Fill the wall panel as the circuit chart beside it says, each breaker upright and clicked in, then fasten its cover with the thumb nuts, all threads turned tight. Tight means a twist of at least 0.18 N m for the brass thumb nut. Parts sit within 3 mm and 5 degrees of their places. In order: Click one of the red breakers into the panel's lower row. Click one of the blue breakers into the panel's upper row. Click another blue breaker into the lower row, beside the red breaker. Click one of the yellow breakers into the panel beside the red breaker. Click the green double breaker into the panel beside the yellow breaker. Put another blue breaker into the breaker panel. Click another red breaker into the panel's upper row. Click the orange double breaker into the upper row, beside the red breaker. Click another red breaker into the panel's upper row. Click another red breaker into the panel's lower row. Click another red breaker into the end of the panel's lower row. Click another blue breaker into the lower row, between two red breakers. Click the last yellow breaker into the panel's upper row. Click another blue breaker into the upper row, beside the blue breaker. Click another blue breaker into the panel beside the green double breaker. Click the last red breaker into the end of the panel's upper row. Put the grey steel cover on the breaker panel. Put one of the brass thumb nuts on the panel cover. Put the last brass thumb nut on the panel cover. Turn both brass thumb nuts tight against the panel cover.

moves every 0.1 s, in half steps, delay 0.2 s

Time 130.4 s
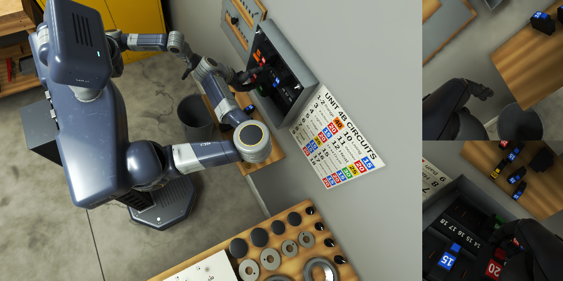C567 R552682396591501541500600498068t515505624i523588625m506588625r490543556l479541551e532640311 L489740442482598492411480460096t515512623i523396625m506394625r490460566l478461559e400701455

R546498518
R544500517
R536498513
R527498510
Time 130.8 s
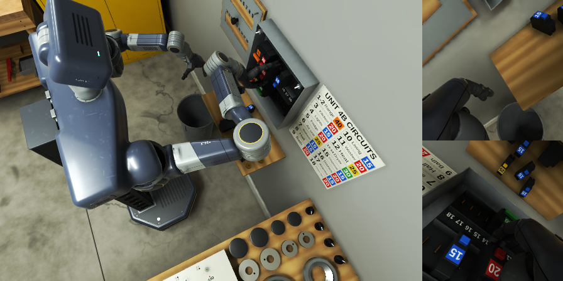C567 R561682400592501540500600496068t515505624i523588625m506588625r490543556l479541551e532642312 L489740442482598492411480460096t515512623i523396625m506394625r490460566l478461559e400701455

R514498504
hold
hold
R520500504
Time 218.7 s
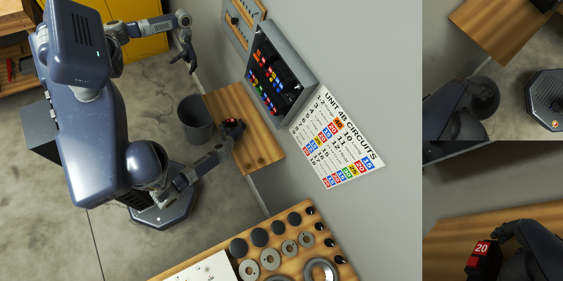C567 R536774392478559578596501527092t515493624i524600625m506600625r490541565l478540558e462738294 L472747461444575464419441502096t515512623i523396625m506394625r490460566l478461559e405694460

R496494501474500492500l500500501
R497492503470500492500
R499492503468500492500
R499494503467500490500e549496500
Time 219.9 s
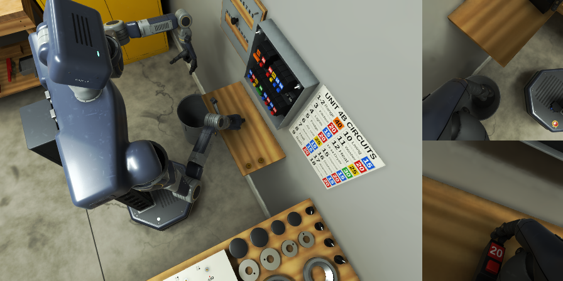C567 R534773393494597522597500526092t515493624i524600625m506600625r490540566l478540559e484734300 L472747461444575464419441502096t515512623i523396625m506394625r490460566l478461559e405694460

R497496503477500493500
R498498501486500496500
R499498498493500498500
hold
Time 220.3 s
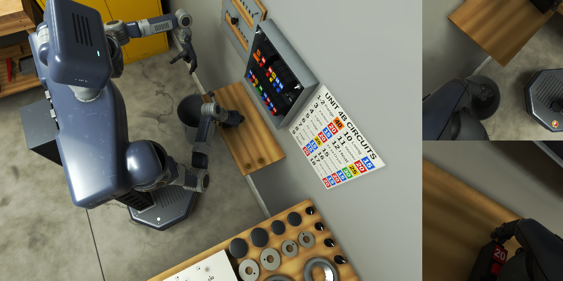C567 R534772394500600502597500526092t515493624i524600625m506600625r490540566l478540559e493730307 L472747461444575464419441502096t515512623i523396625m506394625r490460566l478461559e405694460

hold
R497500497500498500500t500505500i500496500m501496500
Rt500513500i500488500m501488500
R497498497501498502500t500513500
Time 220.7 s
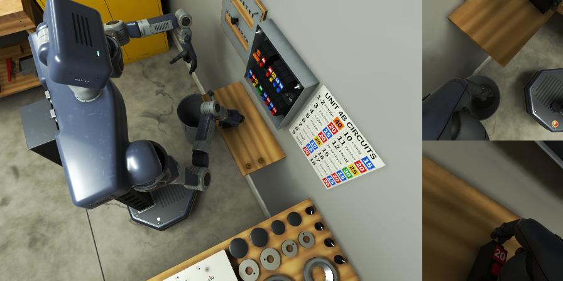C567 R534772394500600500597500526092t515493624i524600625m506600625r490540566l478540559e494730309 L472747460444575464419441502096t515512623i523396625m506394625r490460566l478461559e405694460

Rt500507500i500494500m500494500
Rt501518500i499493500m499493499r500500499l501500499
Rt503544493i498480500m499481497r500500497l501500498
Rt506564478i498467496m499469492
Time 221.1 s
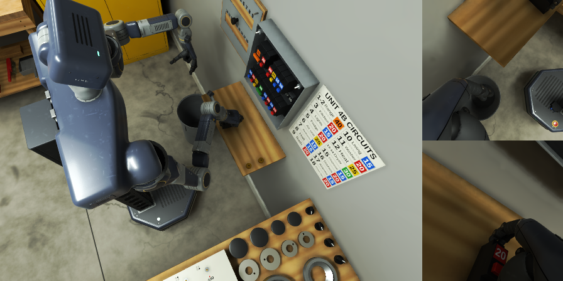C567 R534772394499600500596501527072t515503624i524590625m507590625r490540566l478540559e494730308 L472747461444575464419441502096t515512623i523396625m506394625r490460566l478461559e405694460

Rt506564476i498465495m499467491r500500497l501500497
R499498496501500497500t506564474i498462493m499465490r500500497
R499486496502500493500m499464490l500500498
R497472497502500489500t506564473r500500497l500500498
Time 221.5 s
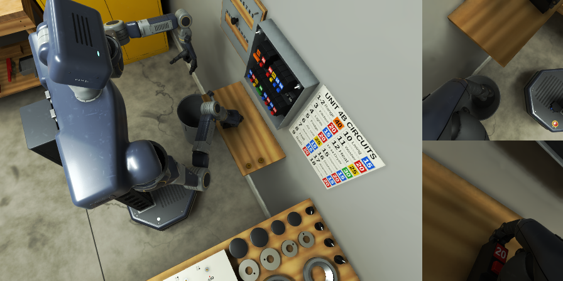C567 R534772394499600500596500527068t516507625i523590626m506590625r490540563l479540556e494730308 L472747461444575464419441502096t515512623i523396625m506394625r490460566l478461559e405694460

R495456498505500479500i498464494m500466491l500500498
R494442496508500470500e491506486
R494438494509500465500r500501497l500501498e491506486
R495438493509502465500
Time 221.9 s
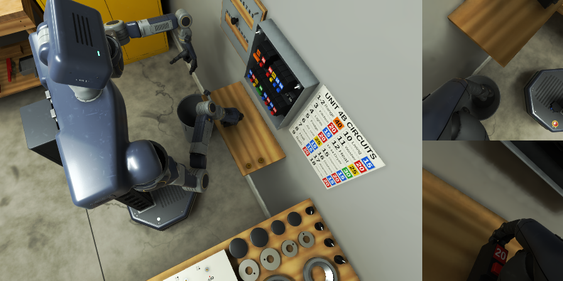C567 R534765394512599503596488527068t515506625i524589626m506589625r490540560l479540554e492731307 L472747461444575464419441502096t515512623i523396625m506394625r490460566l478461559e405694460

R502438489509506465500
R509438484507512466500t507566472r500501499l500501499
R512436481506516468500
R514434478504518469500
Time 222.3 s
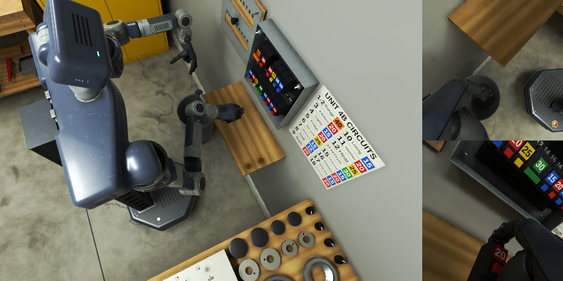C567 R535751392538592509589461522068t514506625i524588626m507589625r490540557l478541552e490732304 L472747461444575464419441502096t515512623i523396625m506394625r490460566l478461559e405694460

R515436476503518467500t508566472r500501499
R517436477503518467500e518490509
R517434477504518469500e523488511
R517436477504518469500t509566473m498466490r499502499l500500499e521490512
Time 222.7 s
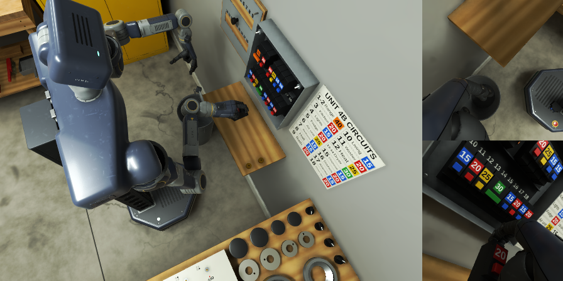C567 R539736388560580505579439509068t514506625i524588626m507589625r490542556l478542552e490732305 L472747461444575464419441502096t515512623i523396625m506394625r490460566l478461559e405694460

R516438478505516466500e518492509
R517438477506512468500
R517438475504502469500
R516440473504490469500
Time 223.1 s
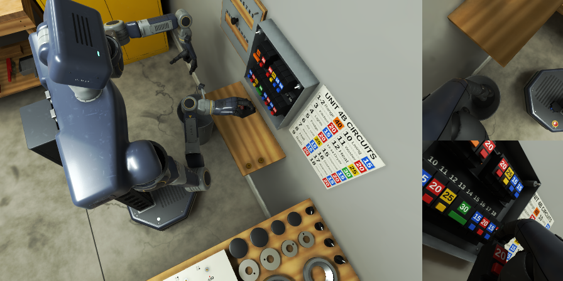C567 R544722383578562499562422497068t515505625i524588626m506588625r490543555l478542551e494730308 L472747461444575464419441502096t515512623i523396625m506394625r490460566l478461559e405694460

R518442473505482471500
R518444473505478471500e491506437
R516444473505478471500e493500437
R516444473505478471500e497494437
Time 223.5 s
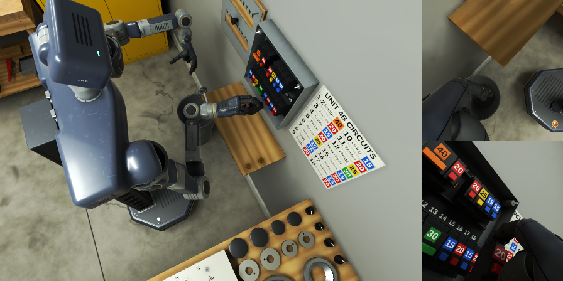C567 R549708378590543508543410499068t515505625i524588626m506588625r490543555l478542551e494731299 L472747461444575464419441502096t515512623i523396625m506394625r490460566l478461559e405694460

R517442475505478471500e509486435
R519444474505478471500
R520444472505478471500
R522446473505478471500
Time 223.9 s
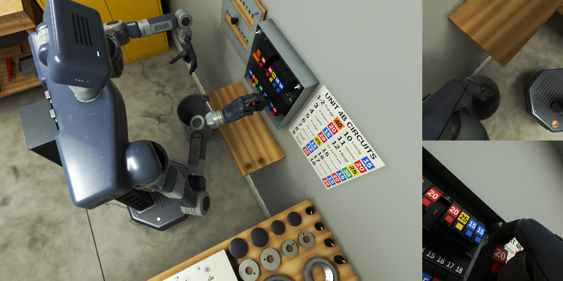C567 R553694374594522525522402501068t515505625i524588626m506588625r490543555l478542551e493730285 L472747461444575464419441502096t515512623i523396625m506394625r490460566l478461559e405694460

R528456484505482477500
R532468495503488484500m500468491
R530482502501494491500
R523492505
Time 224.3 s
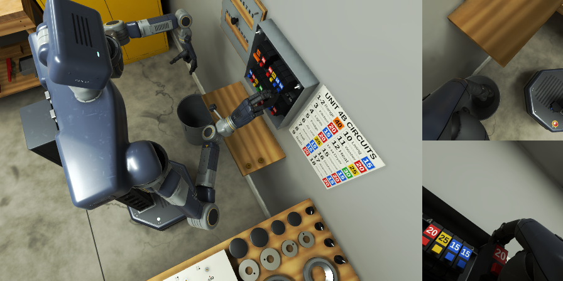C567 R558683371592503540503400500068t515505625i524588626m506588625r490543555l478542551e501722273 L472747460444575464419441502096t515512623i523396625m506394625r490460566l478461559e405694460

R510496503
R502498499
R499498496502500499500
hold
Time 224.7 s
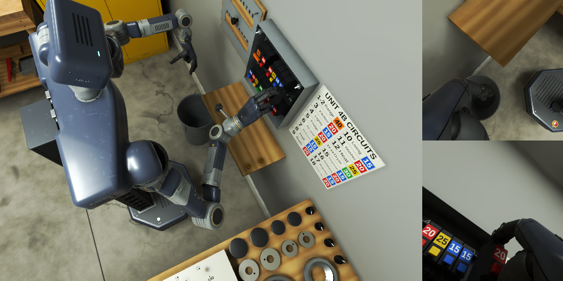C567 R563682372591501541501400500068t515505625i524588626m507588625r490543555l478542551e505719273 L472747461444575464419441502096t515512623i523396625m506394625r490460566l478461559e405694460

hold
R508498504496498499500
R518496509494498500500
R532498514
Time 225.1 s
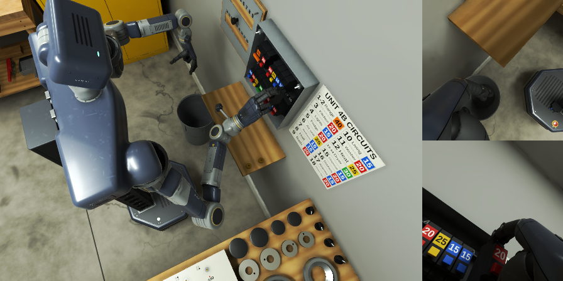C567 R563682372591500542500400500068t515505625i524588626m507588625r490543555l478542551e505719273 L472747460444575464419441502096t515512623i523396625m506394625r490460566l478461559e405694460

R543500519
R547498520
R545498518
R537498515
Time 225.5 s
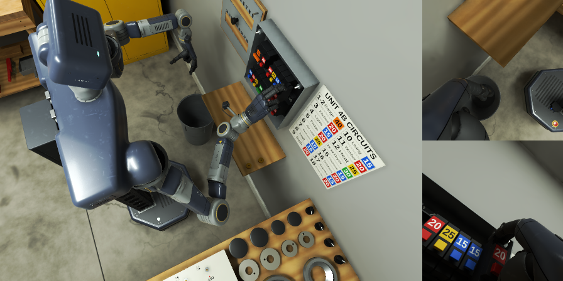C567 R571682376591501542500400502068t515505625i524588626m507588625r490543555l478542551e509717276 L472747460444575464419441502096t515512623i523396625m506394625r490460566l478461559e405694460

R527498510
R515500506
hold
hold
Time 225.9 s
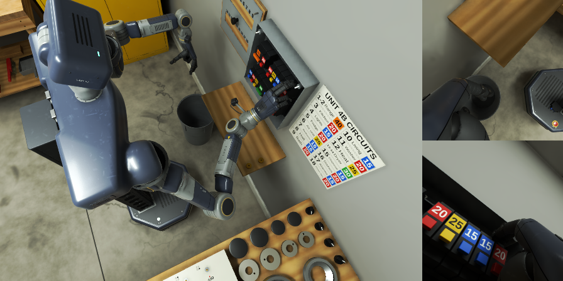C567 R579682380591501542500400502068t515505625i524588626m507588625r490543555l478542551e514714281 L472747460444575464419441502096t515512623i523396625m506394625r490460566l478461559e405694460

hold
R516500503
R525500506
R527500505
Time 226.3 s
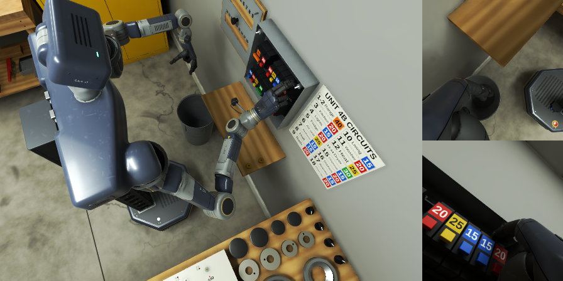C567 R579681380591501542500400502068t515505625i524588626m507588625r490543555l478542551e514713281 L472747460444575464419441502096t515512623i523396625m506394625r490460566l478461559e405694460

R528502507
hold
R525504504
R506502498
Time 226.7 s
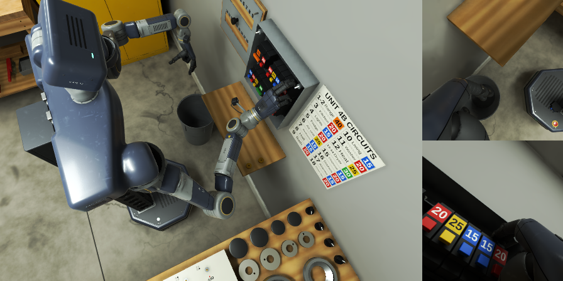C567 R579681380591501543500400502068t514503624i524586626m507586625r490543555l478542551e515713282 L471746460445575464419441502096t515512623i523396625m506394625r490460566l478461559e405694460

R489502493
R487502492
R487500494t507567474m498468491
hold
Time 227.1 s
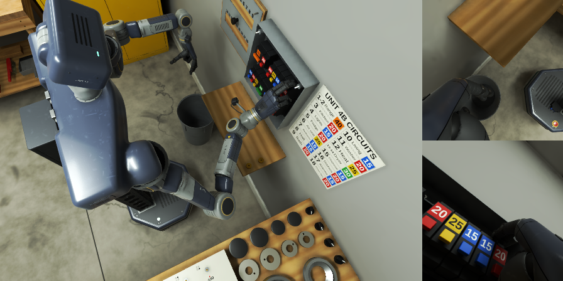C567 R579681380591501542501400502068t514504624i524587626m507587625r490543555l478542551e514714281 L472747461444575464419441502096t515512623i523396625m506394625r490460566l478461559e405694460

hold
hold
hold
R490500495t505554486i498474497m499475494
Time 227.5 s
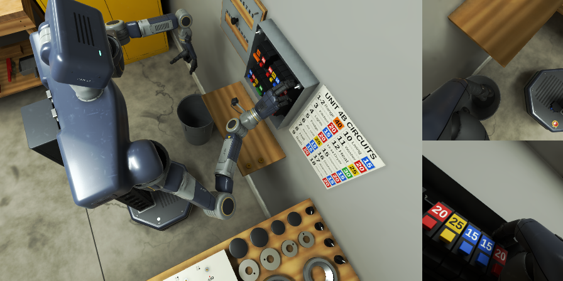C567 R579681380591501542500400502068t514504624i524587626m507587625r490543555l478542551e514714281 L472747461444575464419441502096t515512623i523396625m506394625r490460566l478461559e404694460

R492500496t501519499i499491500m500491499
Rt500499500i500501500m500501500
R489500493t500498500i500502500m500502500
R480500490t500497499i500503500m500502500e499500490
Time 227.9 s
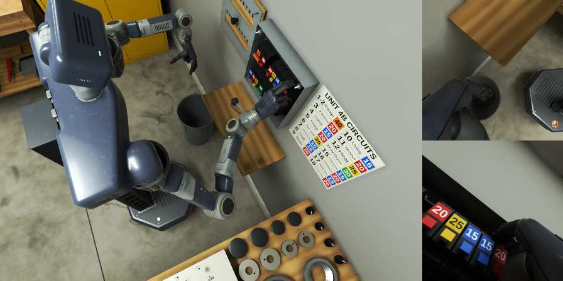C567 R579681380591501542500400502069t514504624i524588626m507588625r490543555l478542551e514714281 L472747461444575464419441502096t515512623i523396625m506394625r490460566l478461559e404694460

R469500483t500497499i500503500m500503500e490504484
R454498476t501489499i500512500m500511500r500498504l501499504
R440498468t501485499i500514499m500516500l500499503
R438490460t501487499r500498507l501498506
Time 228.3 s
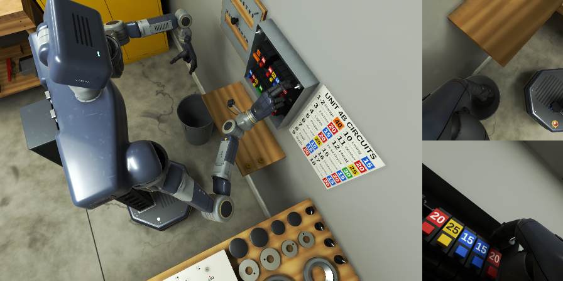C567 R574681378591501542500400502077t514500623i524592626m507592625r490543556l478542551e513714279 L472747460444575464419441502096t515512623i523396625m506394625r490460566l478461559e404694460

R444480454500502500500t500495499r500499504l500499503
R456466446500504500500i499502499
R466454440500506500500m499500500r500500502l501500502
R472446438499508498500t500501501l501500502
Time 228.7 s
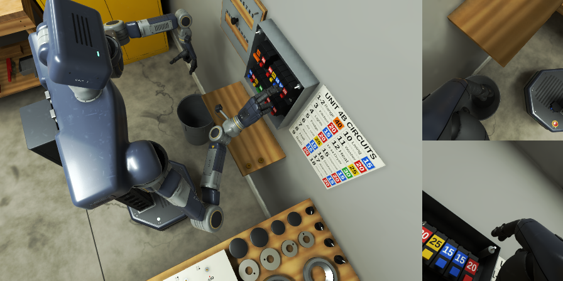C567 R561678369591502541501400502096t515486622i524605625m507607625r490541562l478539556e504719271 L472747460444575464419441502096t515512623i523396625m506394625r490460566l478461559e405694460

R472444438499508498500r500500502e481492462
R472446438500506500500r500500502l500500502e483488464
R475450441500506500500
R482460453500506500500
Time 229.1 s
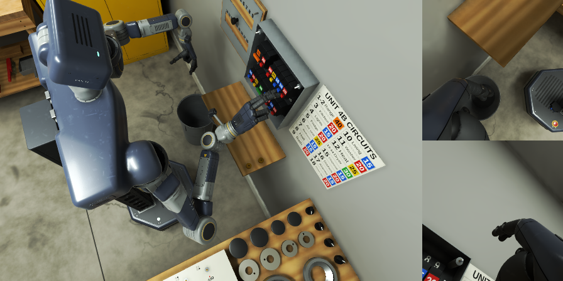C567 R555667355593501536500400503096t515488623i523606624m506607625r490541564l479539558e498718263 L472747460444575464419441502096t515512623i523396625m506394625r490460566l478461559e405694460

R487474469r500499501
R493488486
hold
hold
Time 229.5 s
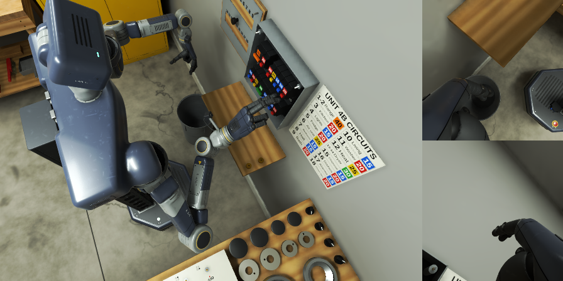C567 R551659347594502533501400503096t515487623i523606624m506607625r490540566l478539560e494717257 L472747460444575464419441502096t515512623i523396625m506394625r490460566l478461559e405694460

hold
hold
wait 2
L504500492499500498500
L513500483497496497500
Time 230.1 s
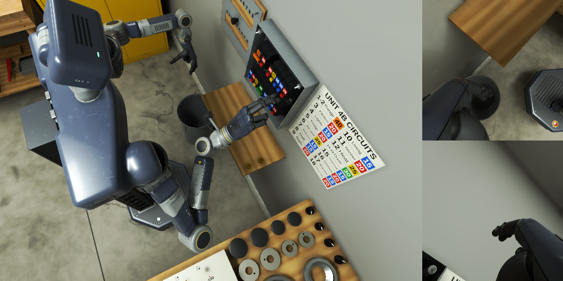C567 R551659347594502533501400503096t515487623i523606624m506607625r490540566l478539560e494716256 L472747460444575464419441502096t515512623i523396625m506394625r490460566l478461559e405694460

L524500471492494496500
L534500457490490495500e521532486
L542498443485486494500e524546477
L548496430483482493500e527554469
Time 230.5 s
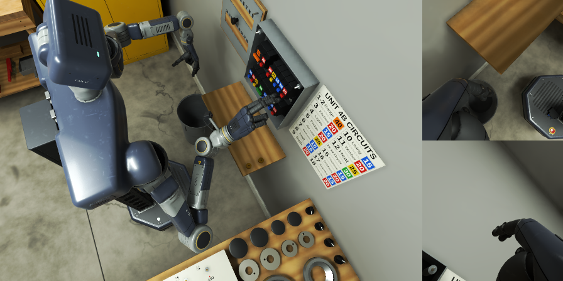C567 R551659347594502533501400503096t515487623i523606624m506607625r490540566l478539560e494716257 L476747456447575459418443502096t515512623i523396625m506394625r490460566l478461559e406696459

L552494423479480495500e529560462
L551492416475476496500e530564453
R499498496 L548490413470472498500e529566443
L543490411466470501500e528566433
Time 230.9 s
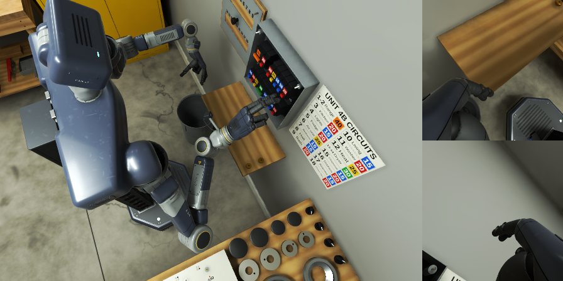C567 R551659347594502533501400503096t515487623i523606624m506607625r490540566l478539560e494716256 L487746440458569442416446498096t515512623i523396625m506394625r490460566l478461559e411707453

L537490411464468506500e525566426
L529490414462464511500e520562419
L521494421461464516500e514556413
L512498426459464521500e508550408
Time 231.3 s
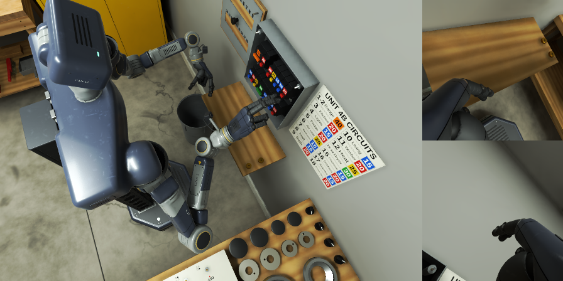C567 R552659347594502533501400503096t515487623i523606624m506607625r490540566l478539560e494716256 L498743420473550417418443492096t515512623i523396625m506394625r490460566l478461559e417722438

L504504431458464525500e501542404
L494510439459464529500e492534405
L487516445462466532500e487524409
L481522452463470534500e484518417
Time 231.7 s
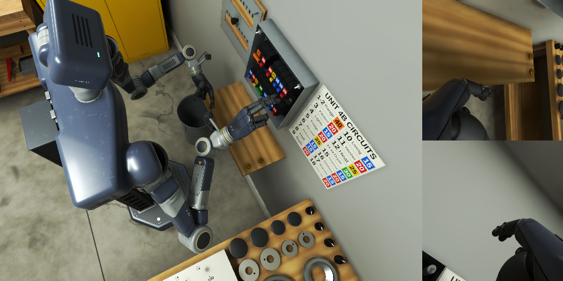C567 R552659346594502533501400503096t515487623i523606624m506607625r490540566l478539560e494716256 L501742403494518402432427491096t515512623i523396625m506394625r490460566l478461559e419733418

L475524458468474535500e480512424
L470526464471476533500
L470526468475478532500
L470524474478482529500
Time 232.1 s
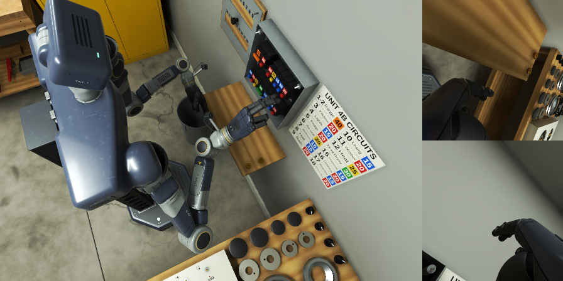C567 R552659346594502533501400503096t515487623i523606624m506607625r490540566l478539560e494716256 L497747393516493402455411500096t515512623i523396625m506394625r490460566l478461559e415738398

L474520479483488523500
L480516484487492517500
L484510491492494513500
L490504497
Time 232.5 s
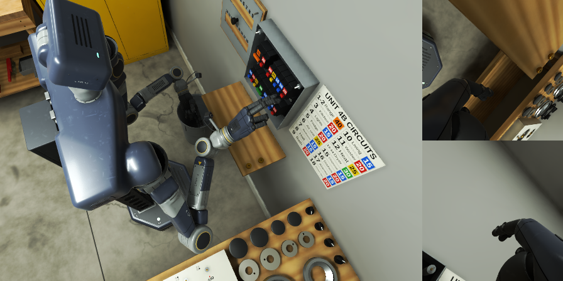C567 R552659346594502533501400503096t515487623i523606624m506607625r490540566l478539560e494716256 L492751388531482407473404510096t515512623i523396625m506394625r490460566l478461559e411738386

hold
L497500499500500500500
hold
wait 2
L498498501
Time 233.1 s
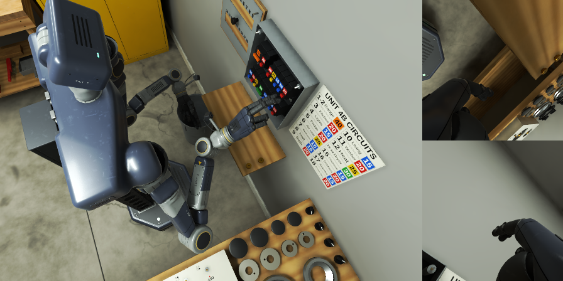C567 R552659346594502533501400503096t515487623i523606624m506607625r490540566l478539560e494716256 L491752387534481408478403512096t515512623i523396625m506394625r490460566l478461559e410737383

L499498503
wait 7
L497504497499500503500
L494514489496498512500
L492530477494494525500
